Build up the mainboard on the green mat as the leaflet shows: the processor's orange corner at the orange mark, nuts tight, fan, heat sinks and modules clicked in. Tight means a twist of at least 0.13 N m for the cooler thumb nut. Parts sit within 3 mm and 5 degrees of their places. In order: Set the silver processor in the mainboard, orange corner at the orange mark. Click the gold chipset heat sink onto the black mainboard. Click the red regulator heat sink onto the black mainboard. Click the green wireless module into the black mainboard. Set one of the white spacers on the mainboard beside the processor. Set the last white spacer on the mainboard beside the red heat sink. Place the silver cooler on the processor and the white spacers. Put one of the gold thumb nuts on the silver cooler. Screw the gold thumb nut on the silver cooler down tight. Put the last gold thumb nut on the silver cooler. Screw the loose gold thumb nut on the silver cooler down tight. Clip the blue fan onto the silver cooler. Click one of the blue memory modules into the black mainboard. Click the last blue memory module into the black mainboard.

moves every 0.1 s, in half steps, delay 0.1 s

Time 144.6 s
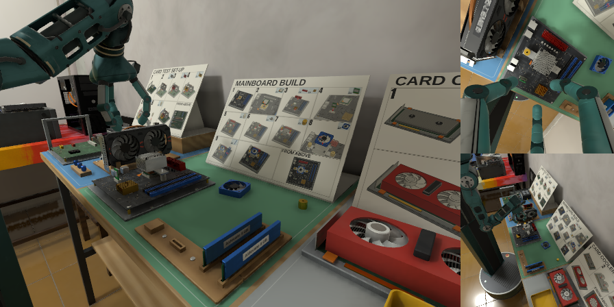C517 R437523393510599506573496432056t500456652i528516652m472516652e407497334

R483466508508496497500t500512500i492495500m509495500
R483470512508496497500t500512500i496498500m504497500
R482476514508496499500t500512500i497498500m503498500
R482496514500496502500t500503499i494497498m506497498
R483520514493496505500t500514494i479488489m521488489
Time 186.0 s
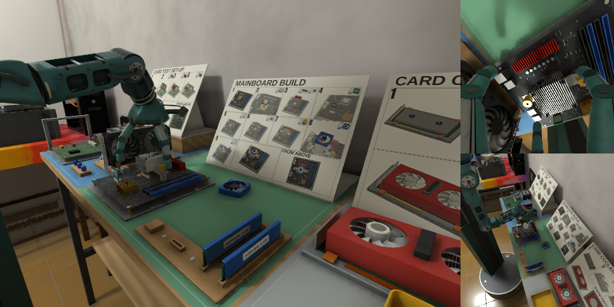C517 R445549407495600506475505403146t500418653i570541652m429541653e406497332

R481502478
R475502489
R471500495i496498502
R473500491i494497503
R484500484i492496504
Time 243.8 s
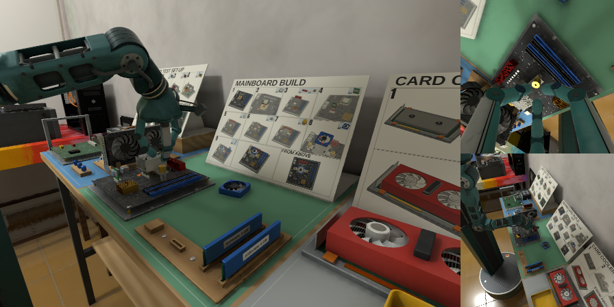C517 R458542388487596524448514416022t500480652i516509651m483510652e398496329

R524504497498492496500t500491500i509505500m492505500
R548512495495484493500t500486500i513507500m488507500
R576520491491476489500t500483500i515509500m485509500
R595524489488468487500t500482500i516509500m484509500
R608524490486464485500t500484500i515509500m485509500
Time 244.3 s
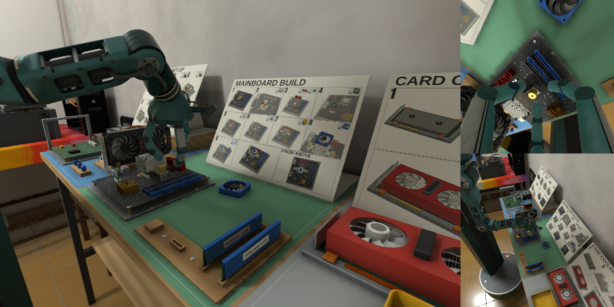C517 R467545387490598519458513410049t500466653i528516652m472516652e406497334

R609524487486464485500
R605524486486464485500
R599524487486464487500t500498500
R581520491487472489500
R560514493491480493500
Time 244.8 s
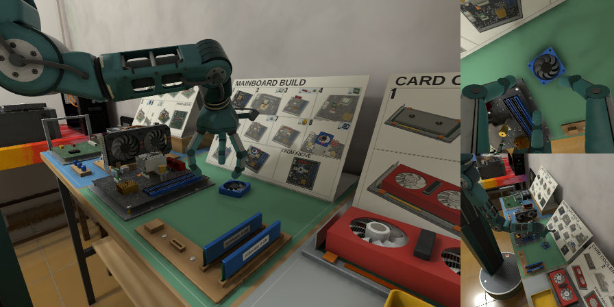C517 R492551383497600506487505401082t500450653i543525652m457525652e432493342

R532506496496490496500
hold
hold
hold
hold
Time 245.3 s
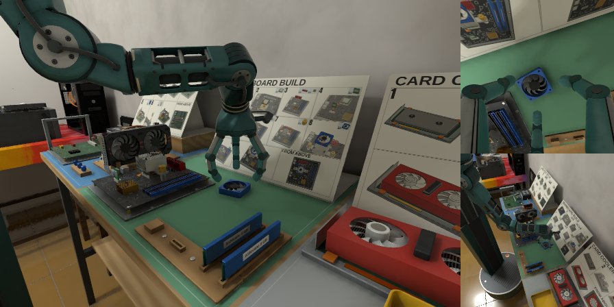C517 R503553382500600500500500400083t500450653i543525652m457525652e440490345

hold
R500520500
R500538500
R500542500
R500536500
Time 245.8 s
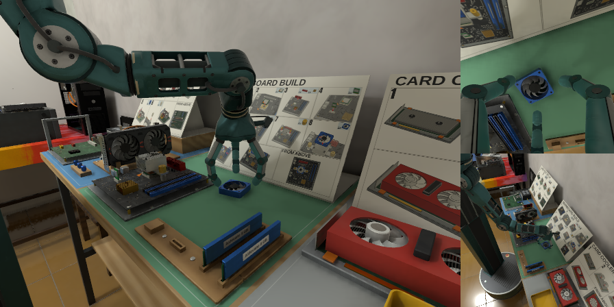C517 R503557382500600500499500400083t500450653i543525652m457525652e441489345

R500522500
hold
hold
hold
Rt500503500i498499500m502499500
Rt500509500i493496500m507496500
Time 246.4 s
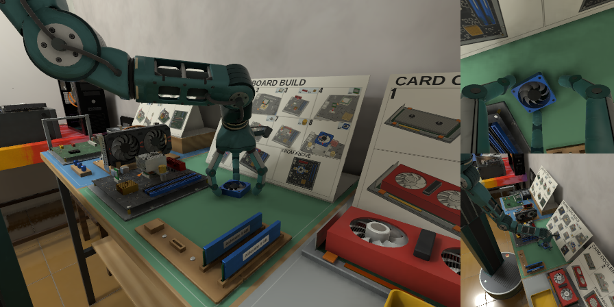C517 R503562382500600500499500400083t500450653i543525652m457525652e442489345

Rt500512500i490494500m510494500
Rt500512500i490494500m510494500
Ri490494500
Rt500504499i498499500m504497499
Rt500508497i494497498m512493497
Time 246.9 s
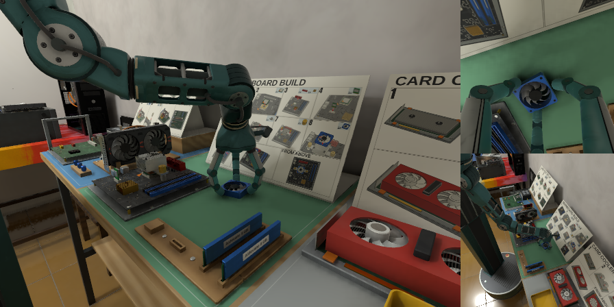C517 R503562382500600500499500400063t500460653i531518652m463522653e442489345

Rt500513496i489494496m518490495
Rt500514496i489493496m519489495
Rm518490494
Ri493496497
hold
hold
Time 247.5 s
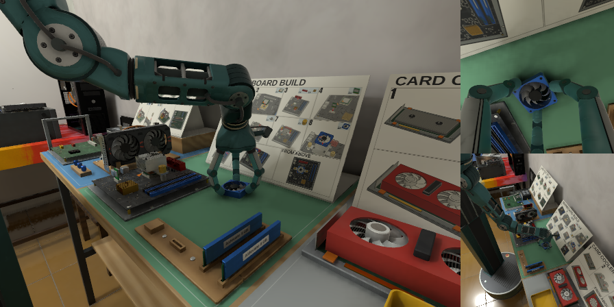C517 R503562382500600500499500400059t500460652i528516651m464521652e442489345

R500476500t500521493i484491493m527484490
R496454500t500527490i477487489m534480485
R479444506500504500500t500528490i476487489m535480484
R455444513500508500500
R436446521500510500500m535479484
